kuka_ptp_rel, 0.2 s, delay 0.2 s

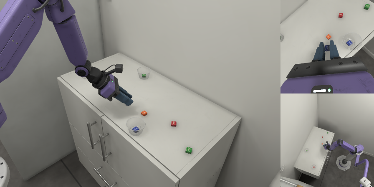R joints -46 35 47 121 56 -36 167, 520 77 883, 57 -38 -72, -56 -83 0, 20. Camera 105 -434 1415, 54 58 -61, 73 -68 0

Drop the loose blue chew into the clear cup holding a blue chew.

PTP_REL {A1 0.53, A2 1.68, A3 0.28, A4 1.63, A5 1.22, A6 -2.15, A7 2.88}
GRIP(16.8)
